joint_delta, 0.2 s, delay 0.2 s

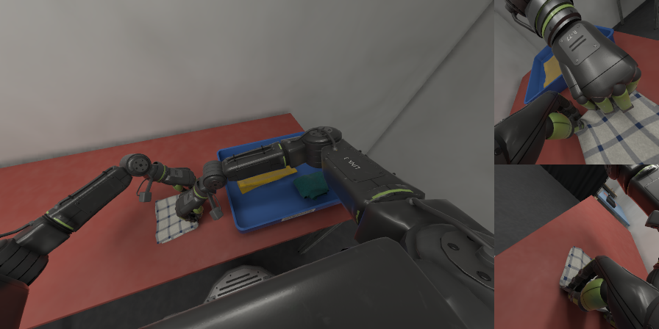R joints 70 18 -100 98 74 -40 -10, 364 88 26, 0 0 -100, -1 100 0, 0, tips 15 35 125, 23 50 125, 5 51 125, -13 49 123, -28 48 110. L joints 54 36 -68 86 89 -62 -52, 468 95 26, 0 1 -100, -2 100 1, 0, tips 17 -45 125, 20 -60 125, 4 -56 126, -13 -50 122, -28 -53 109. Torso joints 465. Base. Camera 96 -22 607, 59 -19 -78, -30 -96 0

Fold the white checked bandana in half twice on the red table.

R495507503505496512496499t503523491i498489495m500496497r501498499l500500500 L506499497504491496510501t501479491i500512496m501508497r500499500l500500500 B500500500
